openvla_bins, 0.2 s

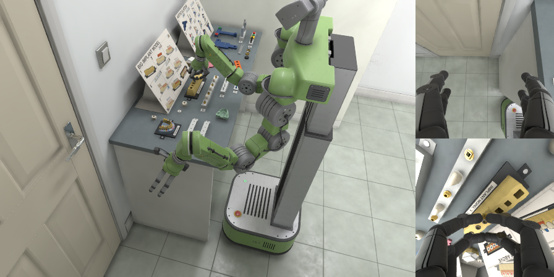R -58 -349 1748, -14 50 85, -90 29 -32, 4, tips 19 -10 130, 18 10 130, -18 6 131, -18 -6 130. L -172 146 1191, -47 52 71, 27 -68 68, 126, tips 18 74 147, 18 -74 147, -18 -74 147, -18 74 147. Base. Camera 1085, 3 -70 -71

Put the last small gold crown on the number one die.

110 151 105 128 111 112 1 128 128 128 128 128 128 128 128 128 128 128 128 128 128 128 128 128 128 255 128 128 128 128 128 128 128 128 128 128 128 128 128 128 128
